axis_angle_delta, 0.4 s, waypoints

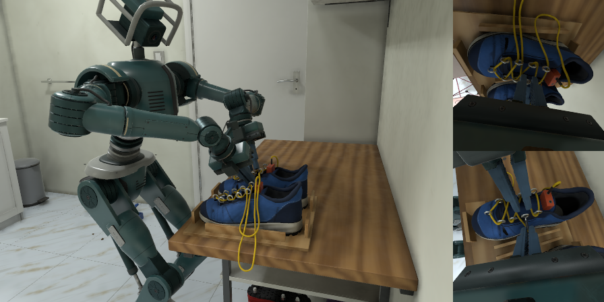R 483 -154 100, 29 60 -75, 93 1 38, 4. L 475 -99 118, 36 -30 -88, 93 1 38, 10. Base. Camera 802 -1015 435, -39 88 -27, 92 40 -3

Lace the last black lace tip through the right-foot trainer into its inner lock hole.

right position: -0.1 1.4 0.1; gripper: 0.0
left position: 0.5 -0.2 -1.2; rotation: -0.99 -0.16 0.06 0.2
base: 0.0 0.0 0.0
